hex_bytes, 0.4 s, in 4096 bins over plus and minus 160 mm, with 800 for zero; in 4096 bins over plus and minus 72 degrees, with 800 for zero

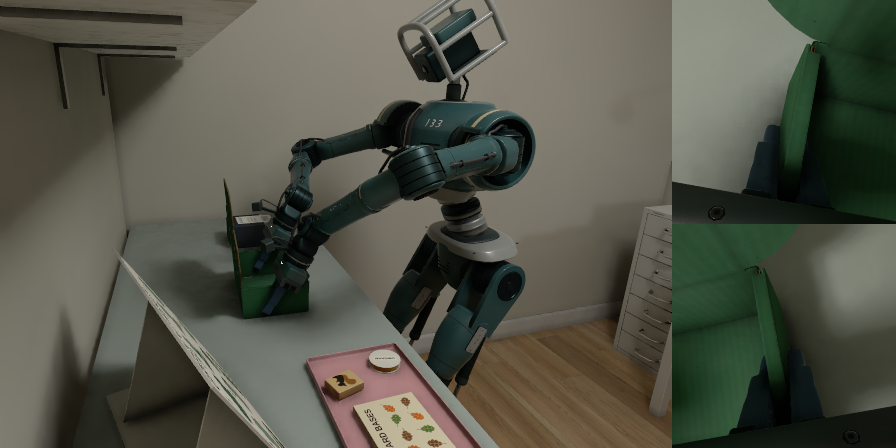R -204 492 1176, -53 83 -17, -28 2 96, 10. L -149 507 958, -51 85 -16, -29 1 96, 9. Base. Camera 532, 0 30 95, 100 -2 0

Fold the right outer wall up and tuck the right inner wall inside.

77F8008C57F58007F3EFB800800800800800800EE9800800800
